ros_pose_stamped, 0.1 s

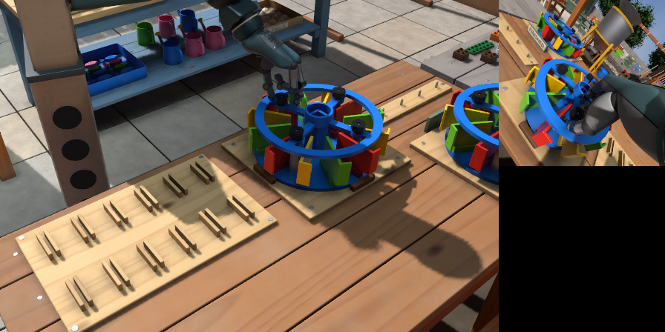R 323 -353 109, 7 -9 -99, 57 -82 11, 27, tips 15 18 124, 15 76 126, 6 44 74. Base. Camera -54 -1188 680, 26 72 -64, 94 -34 0
pose: {position: {x: 0.3230, y: -0.3526, z: 0.1089}, orientation: {x: 0.953, y: 0.298, z: 0.017, w: 0.055}}
gripper: {position: 0.0271}
thumb: {thumb_x: 0.0152, thumb_y: 0.0179, thumb_z: 0.1245}
index: {index_x: 0.0152, index_y: 0.0760, index_z: 0.1258}
middle: {middle_x: 0.0060, middle_y: 0.0439, middle_z: 0.0740}
base: {forward: 0.0000, left: 0.0000, turn_left: 0.000}

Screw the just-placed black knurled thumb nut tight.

pose: {position: {x: 0.3217, y: -0.3502, z: 0.1056}, orientation: {x: 0.954, y: 0.301, z: 0.002, w: 0.009}}
gripper: {position: 0.0279}
thumb: {thumb_x: 0.0155, thumb_y: 0.0181, thumb_z: 0.1244}
index: {index_x: 0.0150, index_y: 0.0764, index_z: 0.1258}
middle: {middle_x: 0.0060, middle_y: 0.0438, middle_z: 0.0744}
base: {forward: 0.0001, left: 0.0000, turn_left: 0.000}
